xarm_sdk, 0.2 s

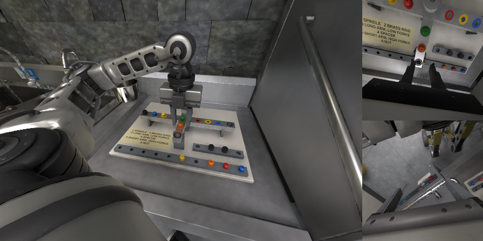R 210 -280 296, 0 0 -100, 0 100 0, 110. L 344 254 166, 0 0 -100, 47 -88 0, 35. Base. Head 40 38. Camera 106 56 414, 60 51 -62, 64 -77 0
right.set_servo_cartesian([210.4, -279.5, 295.7, -180.0, 0.0, -179.9])
right.set_gripper_position(850)
left.set_servo_cartesian([343.6, 254.3, 166.1, 179.8, -0.2, 27.8])
left.set_gripper_position(272)
base.move(0.0, 0.0, 0.0)
head.move(40.1, 38.1)

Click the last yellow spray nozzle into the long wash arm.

right.set_servo_cartesian([210.5, -279.5, 295.6, -180.0, 0.0, -179.9])
left.set_servo_cartesian([314.3, 227.0, 148.1, 179.9, 0.1, 27.8])
head.move(39.9, 38.0)
